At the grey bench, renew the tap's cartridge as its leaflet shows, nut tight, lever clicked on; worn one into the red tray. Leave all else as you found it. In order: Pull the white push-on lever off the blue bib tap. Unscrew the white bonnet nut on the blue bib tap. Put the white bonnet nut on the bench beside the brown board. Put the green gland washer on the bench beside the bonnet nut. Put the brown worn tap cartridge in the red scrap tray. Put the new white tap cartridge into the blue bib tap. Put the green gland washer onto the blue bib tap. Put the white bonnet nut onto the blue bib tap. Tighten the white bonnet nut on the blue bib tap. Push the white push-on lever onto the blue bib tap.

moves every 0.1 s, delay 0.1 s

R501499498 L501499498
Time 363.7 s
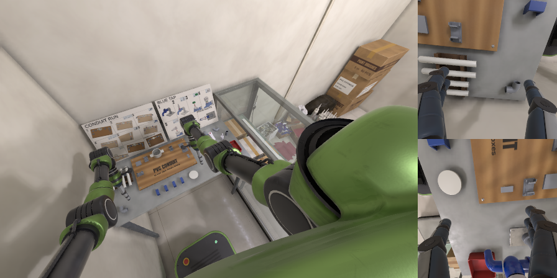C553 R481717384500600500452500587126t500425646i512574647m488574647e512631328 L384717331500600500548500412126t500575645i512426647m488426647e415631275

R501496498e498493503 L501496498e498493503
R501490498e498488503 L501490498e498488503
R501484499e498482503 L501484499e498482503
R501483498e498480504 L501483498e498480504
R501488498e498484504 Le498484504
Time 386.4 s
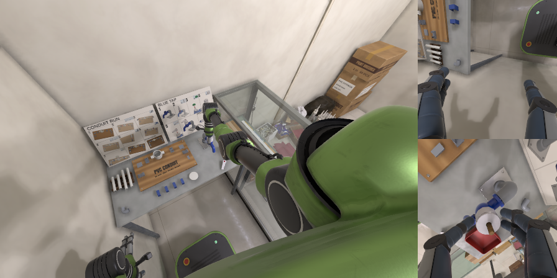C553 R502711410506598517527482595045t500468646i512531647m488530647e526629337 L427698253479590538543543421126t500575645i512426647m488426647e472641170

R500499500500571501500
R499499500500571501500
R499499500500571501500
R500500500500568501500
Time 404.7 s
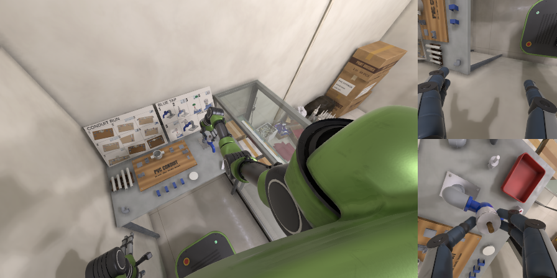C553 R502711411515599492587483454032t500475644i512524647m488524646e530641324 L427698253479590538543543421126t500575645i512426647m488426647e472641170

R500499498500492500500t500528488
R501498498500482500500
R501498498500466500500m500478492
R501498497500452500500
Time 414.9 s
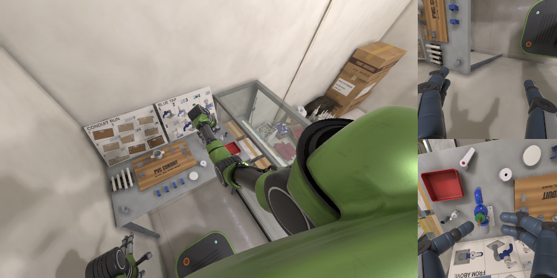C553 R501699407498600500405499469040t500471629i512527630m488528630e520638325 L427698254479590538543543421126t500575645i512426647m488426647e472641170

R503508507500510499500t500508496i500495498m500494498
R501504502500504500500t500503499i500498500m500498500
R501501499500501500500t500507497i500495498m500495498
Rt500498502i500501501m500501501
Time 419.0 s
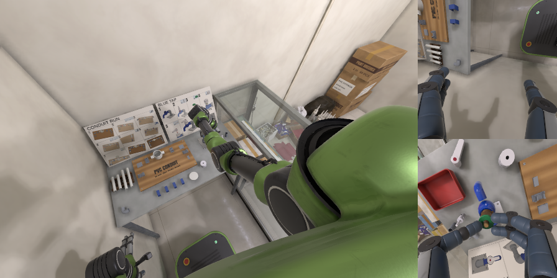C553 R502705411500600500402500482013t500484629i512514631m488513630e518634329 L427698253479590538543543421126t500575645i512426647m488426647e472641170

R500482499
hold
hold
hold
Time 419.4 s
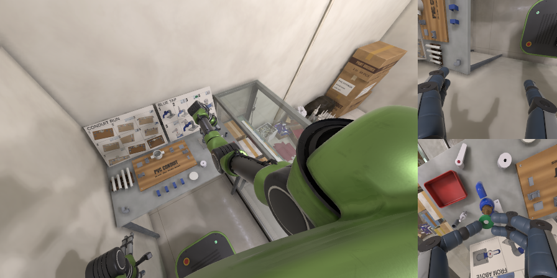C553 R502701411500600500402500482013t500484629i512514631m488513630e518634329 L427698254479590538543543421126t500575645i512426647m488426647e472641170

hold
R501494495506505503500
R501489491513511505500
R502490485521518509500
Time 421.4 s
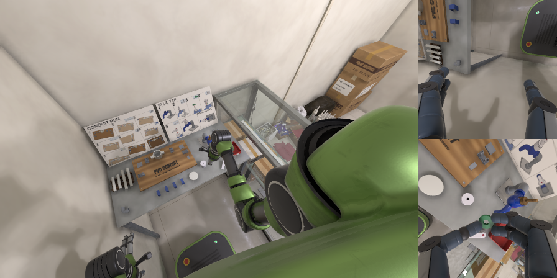C553 R503709375483587546528459587013t500484629i512514631m488513630e540658282 L427698254479590538543543421126t500575645i512426647m488426647e472641171

R501556479475529506500
R500563488471520498500
R499563495470511493500
R499556499474504491500
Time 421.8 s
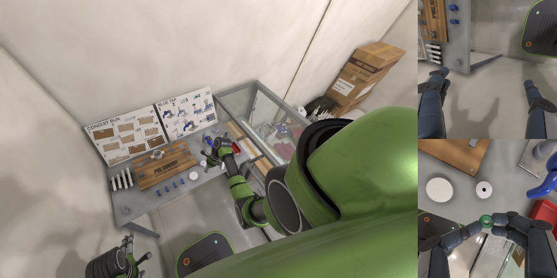C553 R503730369492598520553487584013t500484629i512514631m488513631e538656292 L427698254479590538543543421126t500575645i512426647m488426647e472641171

R500547500480501492500
R501534499487500494500
R501523498
R501512497
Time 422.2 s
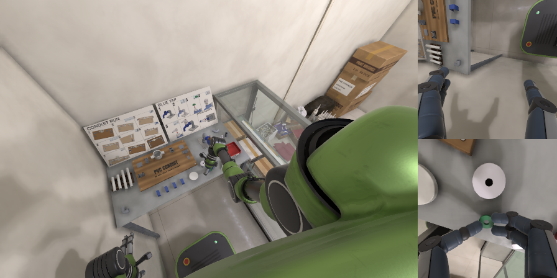C553 R503745368500600500554499584013t500484629i512514631m488513631e533650308 L427698253479590538543543421126t500575645i512426647m488426647e472641170

hold
R500500499500500500500t500503499
hold
hold
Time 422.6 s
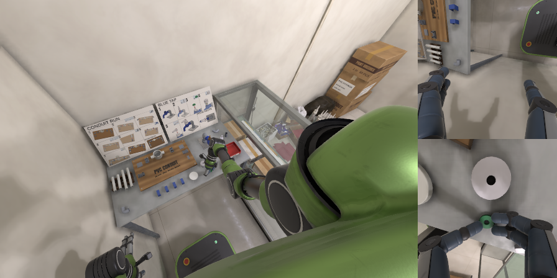C553 R503746369501600500554500584013t500484629i512515631m488513631e532649310 L427698254479590538543543421126t500575645i512426647m488426647e472641171

Rt500502499i500497499
Rt500501500i500499500m500499500
Rt500499500i500501500m500501500
Rt500498500i500502500m500502500
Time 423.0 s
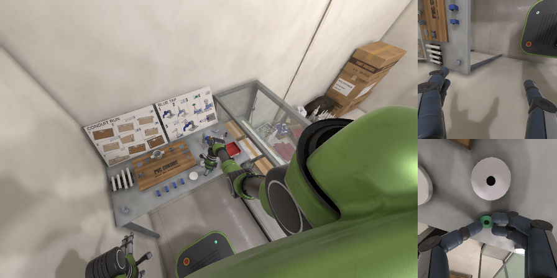C553 R503746369501600500554500584013t500484629i512515631m488513631e533649310 L427698254479590538543543421126t500575645i512426647m488426647e472641171

Rt500496500i500504500m500504500
Rt500495500i500505500m500505500
Rt500491501i500509500m500511500
Rt500493501
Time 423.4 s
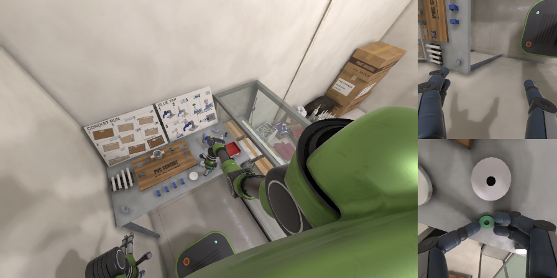C553 R503746368501600500554500584023t500479629i512520631m488519631e533649310 L427698254479590538543543421126t500575645i512426647m488426647e472641171

hold
hold
hold
R500490499
R500478499
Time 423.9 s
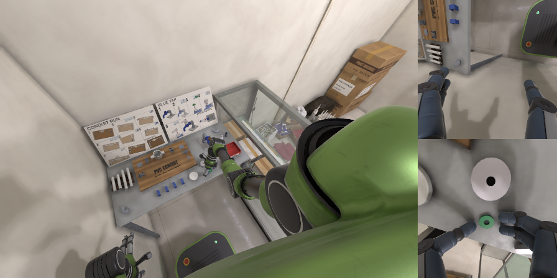C553 R503746368501600500554500584034t500474630i512525631m488525631e533650310 L427698254479590538543543421126t500575645i512426647m488426647e472641171

R500467499
R501465499
R501473499
hold
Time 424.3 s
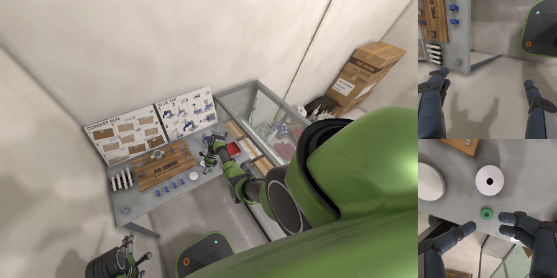C553 R503735369501600500554499584034t500474630i512525631m488526631e534652304 L427698254479590538543543421126t500575645i512426647m488426647e472641171

R500495499
hold
hold
hold
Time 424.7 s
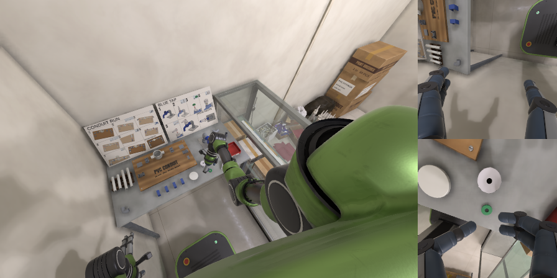C553 R503733368501600500554500584034t500474630i512525631m488526631e534652304 L427698254479590538543543421126t500575645i512426647m488426647e472641171

Rt500496504i500504503m500503503
Rt500482513i500517512m500516512
Rt500464517i500535517m500535517
Rt500459512i500538513m500538513
Rt500471505i500532504m500532504
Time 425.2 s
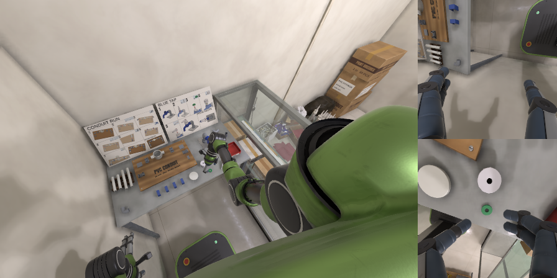C553 R503733368501600500554500584082t500450645i512549646m488549646e534652304 L427698254479590538543543421126t500575645i512426647m488426647e472641171

hold
Rt500493498i500508498m500508498
hold
Rt500499499i500498500m500498500
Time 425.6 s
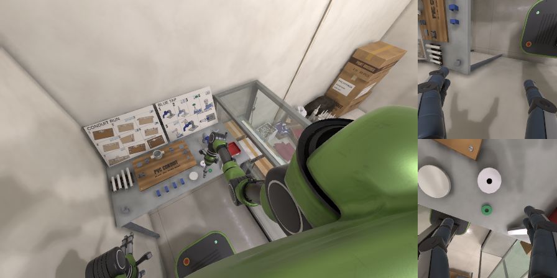C553 R503733368501600500554500584126t500427646i512573647m488573647e534652304 L427698254479590538543543421126t500575645i512426647m488426647e472641171

R500491499t500510500i500489500m500489500
R500480500500501500500t500512500i500488500m500488500
R500462504500506500500t500511500i500489500m500489500
R500449509500512500500t500510499i500489499m500489499
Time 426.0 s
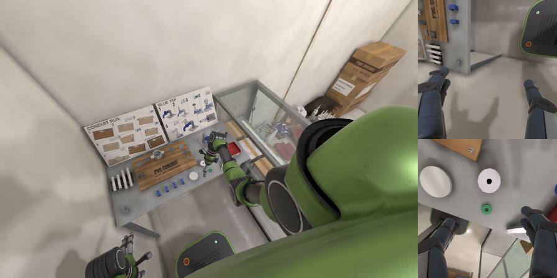C553 R503729369501600500554500584109t500436646i512562647m488562647e535653302 L427698254479590538543543421126t500575645i512426647m488426647e472641171

R500443517501523499500t500511500i500489500m500489500
R500446525501532499500t500511500i500489500m500489500
R499456531501538499500t500512500i500488500m500488500
R499467534501541499500t500511500i500488500m500488500
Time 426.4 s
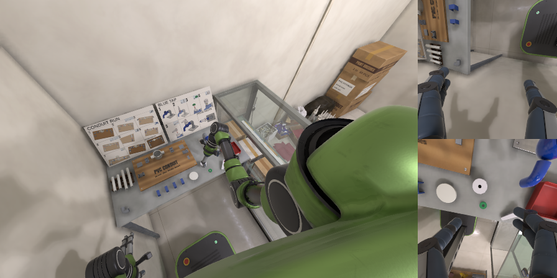C553 R503711376502600501576498565085t500448646i512550647m488550647e536652303 L427698254479590538543543421126t500575645i512426647m488426647e472641171

R499477534500542499500t500511500i500488500m500488500
R499483534501542499500t500502500i500499500m500499500
R499487534501542499500t500511498i500492499m500492499
R499491534501542499500t500505500i500496500m500496500
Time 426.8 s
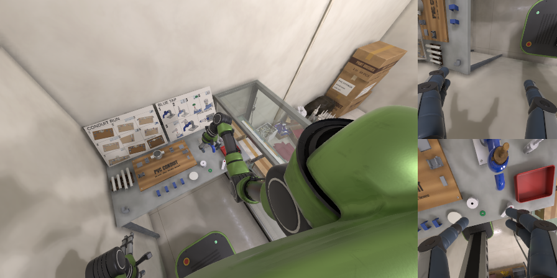C553 R503703388503600499598497520065t500458646i512540647m488540647e536651308 L427698254479590538543543421126t500575645i512426647m488426647e472641170

R499494534501542499500t500505500i500495500m500495500
R500497534501542499500t500510499i500492499m500492499
R500498534501542498500t500501500i500499500m500499500
R500499533500541498500t500499500
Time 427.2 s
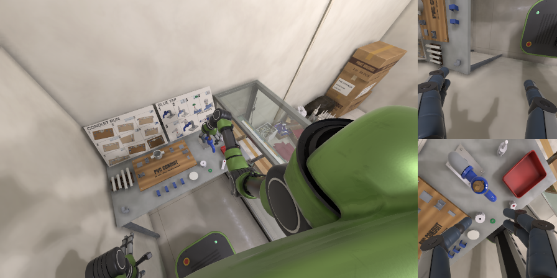C553 R502701400504600497595495470048t500467645i512533646m488533646e534648313 L427698254479590538543543421126t500575645i512426647m488426647e472641171

R499499528500535499500
R499499522501527499500
R500499513501517499500
R500499506501509499500
